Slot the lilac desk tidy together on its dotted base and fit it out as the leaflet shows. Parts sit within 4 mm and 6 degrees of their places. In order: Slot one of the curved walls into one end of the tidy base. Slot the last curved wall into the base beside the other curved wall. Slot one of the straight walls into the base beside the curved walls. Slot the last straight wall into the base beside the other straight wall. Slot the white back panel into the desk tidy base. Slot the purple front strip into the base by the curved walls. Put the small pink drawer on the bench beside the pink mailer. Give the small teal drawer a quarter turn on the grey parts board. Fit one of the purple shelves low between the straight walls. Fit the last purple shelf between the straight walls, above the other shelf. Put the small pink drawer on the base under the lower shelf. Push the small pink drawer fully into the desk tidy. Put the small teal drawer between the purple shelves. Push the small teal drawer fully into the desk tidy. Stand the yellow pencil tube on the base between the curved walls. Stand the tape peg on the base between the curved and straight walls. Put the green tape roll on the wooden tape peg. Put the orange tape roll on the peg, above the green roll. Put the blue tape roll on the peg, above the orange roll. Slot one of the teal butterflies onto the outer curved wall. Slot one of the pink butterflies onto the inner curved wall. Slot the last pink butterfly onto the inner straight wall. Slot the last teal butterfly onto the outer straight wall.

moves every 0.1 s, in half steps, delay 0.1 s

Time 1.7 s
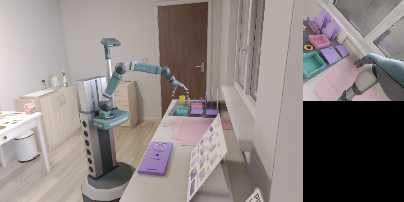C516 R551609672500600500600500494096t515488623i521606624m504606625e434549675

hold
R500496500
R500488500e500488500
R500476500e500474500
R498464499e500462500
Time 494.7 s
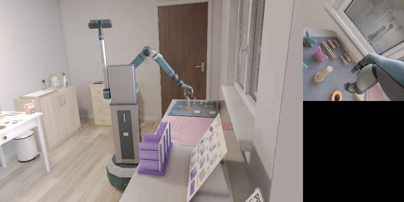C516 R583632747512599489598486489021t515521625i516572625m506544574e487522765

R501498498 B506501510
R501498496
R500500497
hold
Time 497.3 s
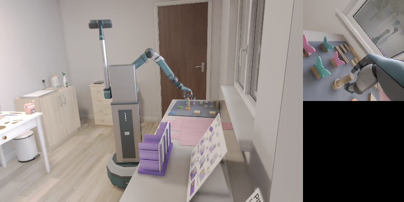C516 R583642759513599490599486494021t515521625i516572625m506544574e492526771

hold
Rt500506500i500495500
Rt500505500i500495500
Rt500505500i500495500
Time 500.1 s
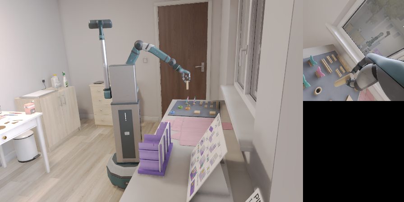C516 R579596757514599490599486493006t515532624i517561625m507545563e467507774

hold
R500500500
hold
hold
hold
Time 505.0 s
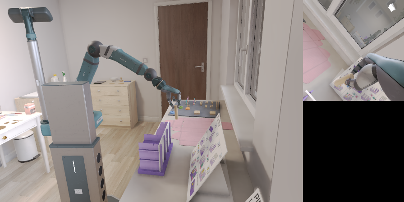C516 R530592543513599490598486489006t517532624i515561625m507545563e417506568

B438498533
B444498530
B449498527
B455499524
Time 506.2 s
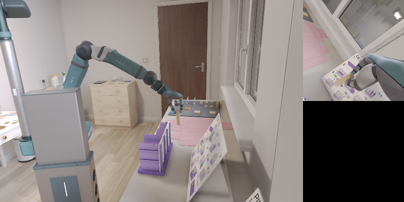C516 R531592523515599492599486506006t516532624i515561625m507545563e415506525

hold
R477504501
R450508504500500503500
R428510505499498504500t500516495
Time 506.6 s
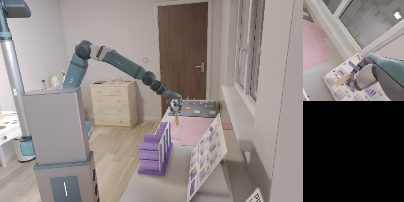C516 R529592523515599492599486506006t516532624i515561625m507545563e414505525

R415514506498498506500
R408520506500498507500
R409526507501500506500
R429550506501500506500
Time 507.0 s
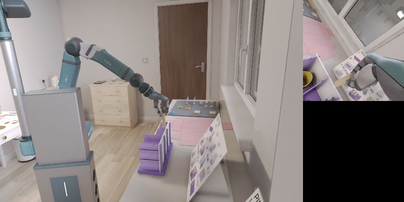C516 R508596524511599491599490507006t516532624i515561625m507545563e401500526

R453576504
R479590502
R494592501
R500584500
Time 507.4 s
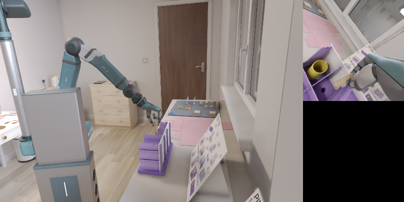C516 R500610525509599492599491507006t515532624i515561625m507545563e402500526

R500574500
R500570500
R500568500
R500560500
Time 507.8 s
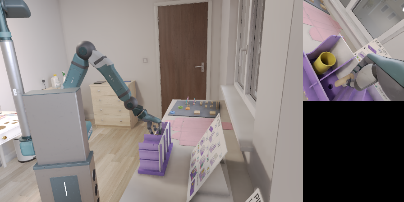C516 R500629525509599492599492507006t515532624i515561625m507545563e415506526

R500550500
R497528500
hold
R500500500
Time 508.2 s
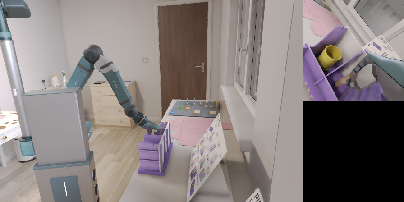C516 R499638525509599492599492507006t515532624i515561625m507545563e424511525

hold
hold
R500504500
R501508498501502498500
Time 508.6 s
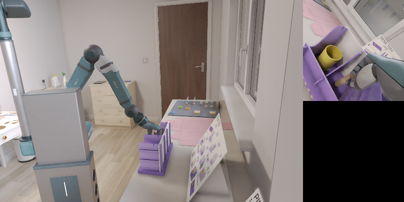C516 R500638525509599492599492507006t515532624i515561625m507545563e424511525

R501510498
R501512498
R500512500
R500510500
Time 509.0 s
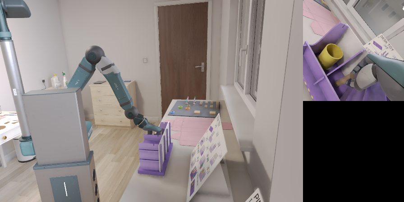C516 R500641525509599492599491506006t515532624i515561625m507545563e426512525

R500510500
R500510500
R500510500
hold
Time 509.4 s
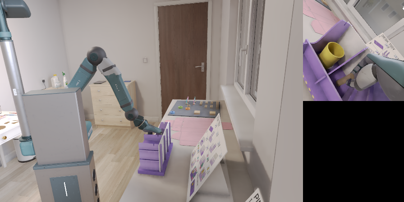C516 R500643525510599492599491506006t515532624i515561625m507545563e428513525

R500500500
hold
hold
hold
hold
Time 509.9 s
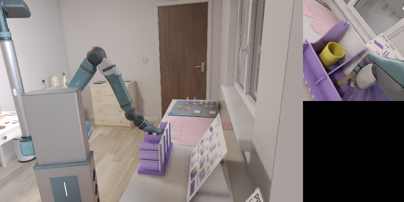C516 R500643525509599492599491506006t515532624i515561625m507545563e428513525

hold
Rt501515495
R498502499t500507498i501493498
Rt500499500i500501500
Rt500498500i500502500
Rt500496500i500504500
Rt500493500i500507500m500499503
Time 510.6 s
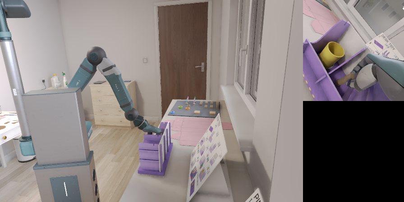C516 R500643525509599492599491506008t515531624i515563626m507545563e428513525

Ri500506500m500498504
Ri500503500m500498507
Rm500500506
Rm500501506
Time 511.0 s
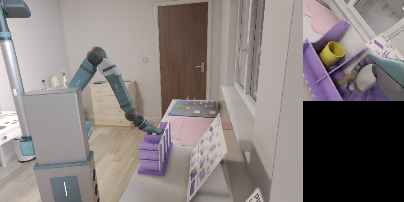C516 R500643525509599492599491506017t515524624i515570626m507543567e428514525

Rt501500500m500500502
R500488500m500500502
R500470500m500500502
R500452500
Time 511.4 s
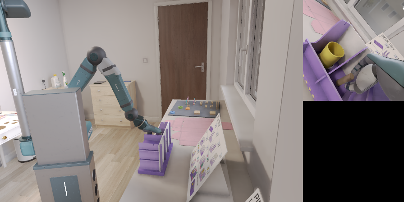C516 R500642525510599492599491506017t515524624i515570626m507543572e427513525

R500440500
R500434500
R500434500
R500440500
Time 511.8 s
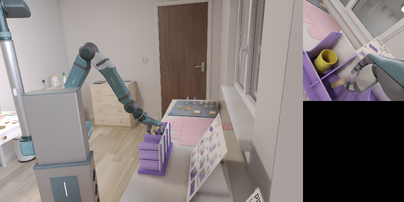C516 R500630525510599492599491506017t515524624i515570626m507543574e417507525

R500452500
R501470498
R503488500
R500498500
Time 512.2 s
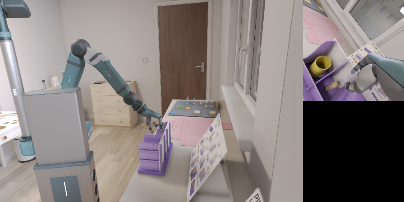C516 R500619525510599492599491506017t515524624i515570626m507543574e409503526

hold
R500500500
hold
hold
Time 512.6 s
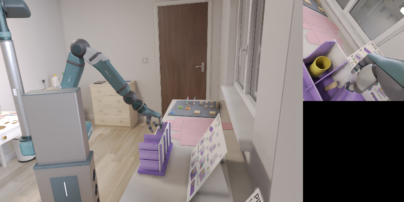C516 R500619525510599492599491506017t515524624i515570626m507543574e408503526

R500500503
hold
hold
R500496500t500499500i500501500
R505478503t500487500i500512500
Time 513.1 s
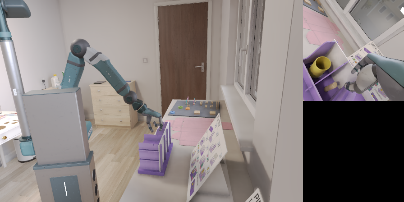C516 R500619525509599492599491506017t515524624i515570626m507543574e409503526

R514460512500498500500i500512500
R537464534500492500500
R561480553497486500500
R573494564497484500500t500499500
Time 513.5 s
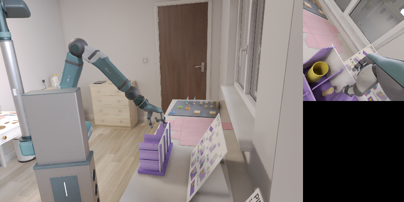C516 R502613527510599493599491508034t515513625i515580626m507543574e407502527

R573498569498484499500
R572498571500486497500
R572500571500486497500
R575502570498486499500
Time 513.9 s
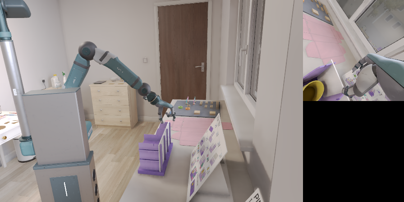C516 R520612542511599492597491521036t515511624i515582626m507543574e418507531

R573500569498486499500
R573500569500488497500
R572500571500488497500
R573506569500488497500
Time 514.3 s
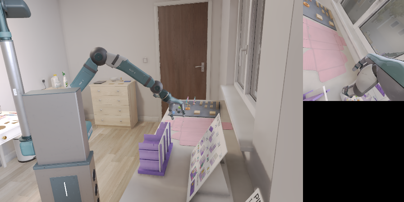C516 R537612557511599491595492530036t515511624i515582626m507543574e430516536

R572516568500490497500
R566536562500492497500
R557556555500492497500
R541576539500494497500
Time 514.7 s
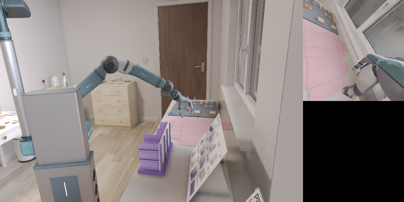C516 R552616571512599491592492538036t515511624i515582626m507543574e443529543

R526588526
R512594514
R504594505
R500578500
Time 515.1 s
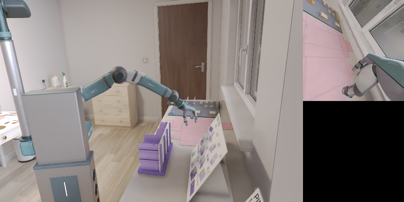C516 R559634577513599491591491540036t515511624i515582626m507543574e451544547

R500556500
R500530500
hold
hold
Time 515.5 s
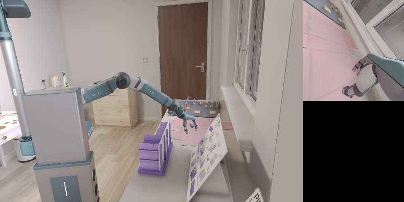C516 R559647577514599491591491540036t515511624i515582626m507543574e454551547

hold
hold
hold
R498500499
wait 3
B501500500
B505500500
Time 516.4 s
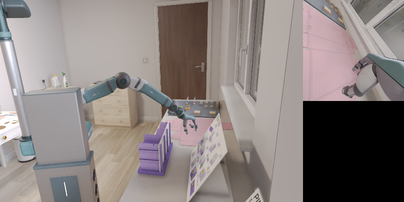C516 R559647577514599492591491540036t515511624i515582626m507543574e454551547

B511500499
B518500498
B523500497
B529500497
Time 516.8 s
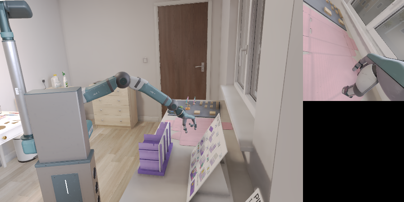C516 R559647582514599492591491540036t515511624i515582626m507543574e454551552

B534500497
B539500496
B544500495
B549500495
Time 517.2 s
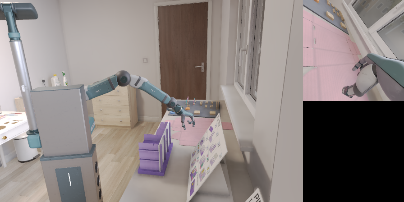C516 R558647596514599491592491539036t515511624i515582626m507543574e453551566

B553500495
B557500495
B560500494
B564499494
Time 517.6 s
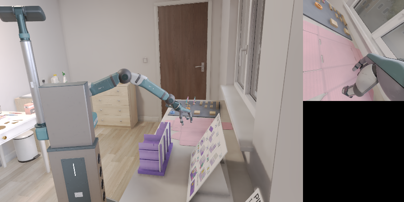C516 R557647618514599491592491538036t515511624i515582626m507543574e452551587

B566499493
B569500495
B571500495
B572499493
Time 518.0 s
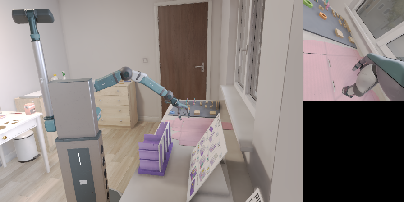C516 R557647644513599491593491536036t515511624i515582626m507543574e451551615

B572499493
B572500495
B572500495
B572499493
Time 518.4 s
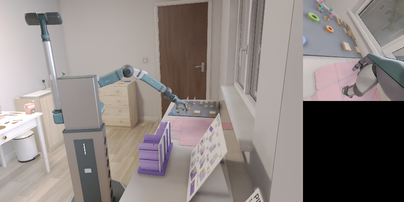C516 R557647672513599491593491534036t515511624i515582626m507543574e450551645

B571499493
B570500495
B568500495
B565499493
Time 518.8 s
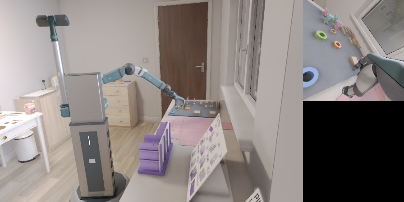C516 R557647700513599490594491533036t515511624i515582626m507543574e450551675

B562499493
B558500496
B554500497
B551500495
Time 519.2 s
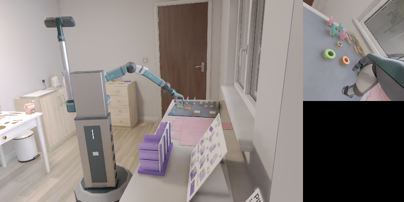C516 R558647721513599490595491531036t515511624i515582626m507543574e451551701

B547500495
B541500496
B536500497
B531500497
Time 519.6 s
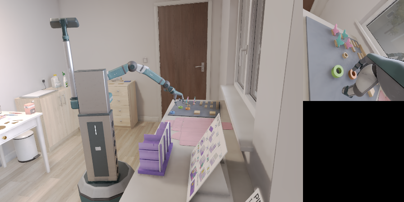C516 R559647741513599490595491530036t515511624i515582626m507543574e452551721

B526500497
B520500498
B514500499
B508500499
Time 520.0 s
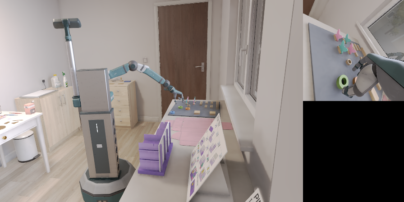C516 R560647749513599490595491529036t515511624i515582626m507543574e452551732

hold
hold
R508498486
R512498476498502499500
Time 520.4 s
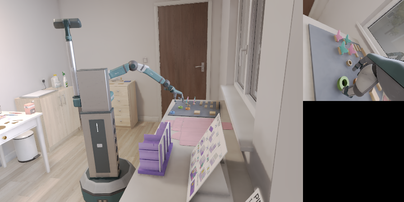C516 R560647751513599490595491529036t515511624i515582626m507543574e452551734

R509498484
hold
R500500500
hold
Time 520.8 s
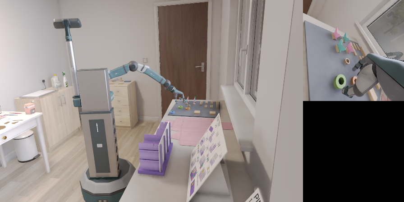C516 R561646748513599489596491528036t515511624i515582626m507543574e453552733

R501504498
R500522500
R500542500
R500550500
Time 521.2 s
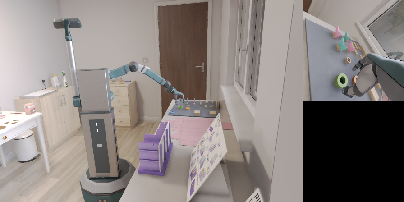C516 R561650748513599489596491528036t515511624i515582626m507543574e453553733

R500546500
R499528502
hold
hold
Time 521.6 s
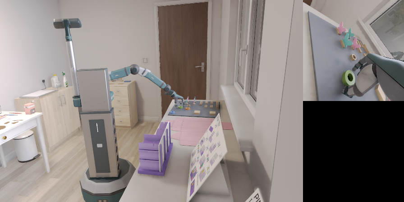C516 R562658748513599489596491528036t515511624i515582626m507543574e455559733

Rt500505500i500495500
hold
Rt500505500i500495500
Rt500504500i500495500
Rt500504500i500495500
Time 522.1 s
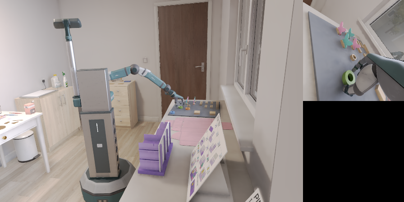C516 R562658748513599489596490528029t515516625i515577626m507543574e455559733

Rt500504500i500494500
Rt499500500i500498500
Rt500505499i500494499m500500499
Rt501510498i501490498m500500497
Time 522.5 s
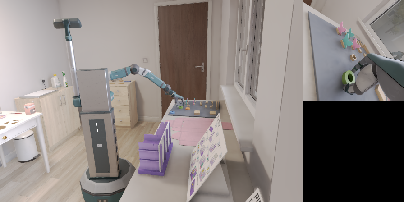C516 R562658748513599489596490528025t515518625i515573626m507543574e455559733

Rt501514498i501487497
Rt501513498m500500497
Rt501514498i502486497m500500497
Rm500500497
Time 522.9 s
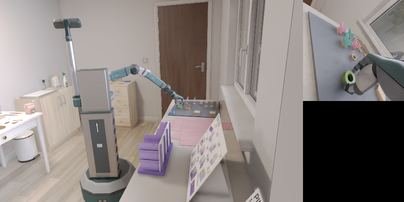C516 R562658748513599489596490528023t515519624i515572625m507543571e455559733

Rm500500497
hold
R498496499m500500497
R494482498
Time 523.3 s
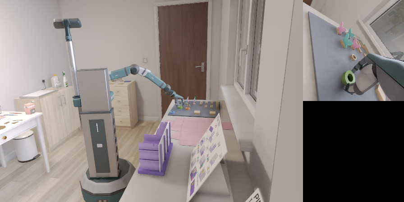C516 R562658748513599489596490528023t515519624i516572625m507543567e455559733

R490464497m500500497
R472446495
R454436492
R444428489500502500500m500501499
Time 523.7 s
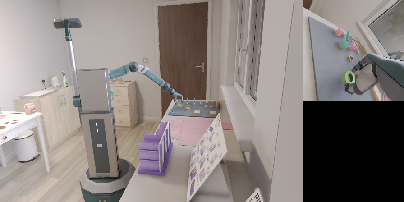C516 R558651747513598489596490528023t515519624i516572625m507543564e453551733

R439424486
R438420488
R438422488
R438422488
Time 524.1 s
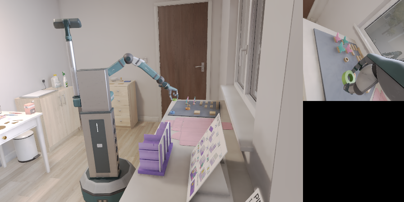C516 R546634745514598489596489527024t515519624i516572625m507544563e442531731

R438422488500502503500
R439422486
R440426487
R451440490
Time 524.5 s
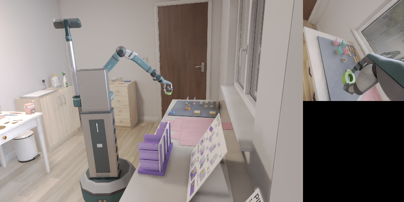C516 R532617742514598489596490526024t515519624i516572625m507544563e427516729

R464456492
R482476494
hold
hold
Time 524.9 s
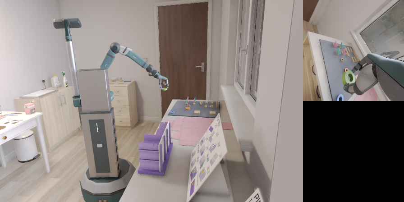C516 R524608741513598489596490526024t515519624i516572625m507544563e417509728

hold
hold
B498500500
R500500500500500500500 B493500500
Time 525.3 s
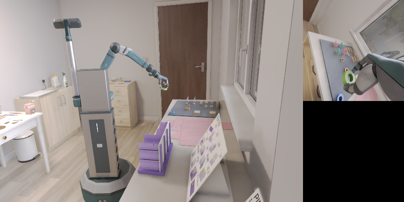C516 R524607741513599489596490526024t515519624i516572625m507544563e417509728

B487500499
B481500499
B475500499
B470500500
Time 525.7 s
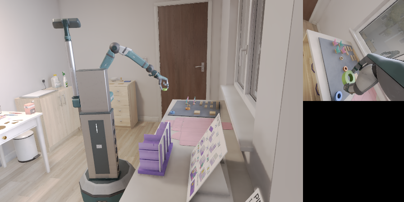C516 R524607735513599489596491526024t515519624i516572625m507544563e417509723

B465500500
B460500499
B456500499
B452500499
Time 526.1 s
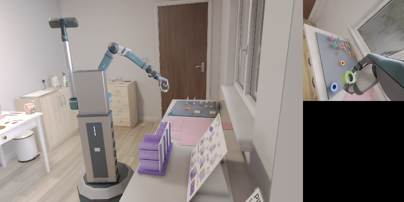C516 R523607720513599489596491526024t515519624i516572625m507544563e417509708

B448500499
B444500498
B440500498
B437500498
